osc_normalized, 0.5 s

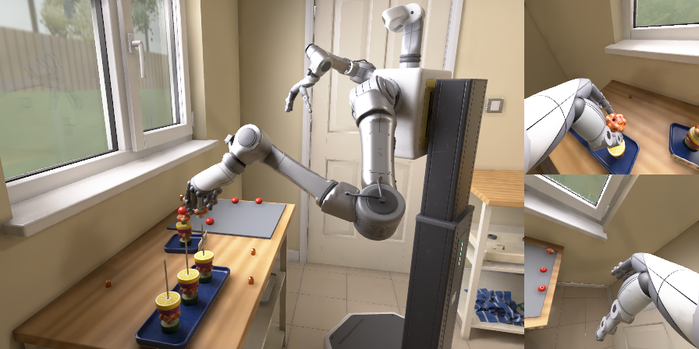R 559 -59 429, 0 0 -100, 100 0 0, 104, tips 9 -10 133, 25 112 135, 7 113 135, -11 113 131. L 310 694 220, 42 -6 -91, -13 -99 0, 25, tips 13 -19 134, 16 -73 135, 7 -48 68, -11 -46 60. Base. Camera -397 1192 536, 67 -70 -26, -73 -69 -1

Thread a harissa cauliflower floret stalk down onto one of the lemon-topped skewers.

[0.000, 0.000, 0.000, 0.000, 0.000, 0.000, -1.00, 0.000, 0.000, 0.000, 0.000, 0.000, 0.000, 0.000, 0.000, 0.000, 0.000, 0.000, 0.000, -0.529, 0.506, -0.006, -0.002, 0.000, 0.156, 0.81, 0.000, 0.000, 0.000, 0.000, 0.000, 0.000, 0.000, 0.000, 0.000, 0.000, 0.000, 0.000, 0.000, 0.000, 0.000]
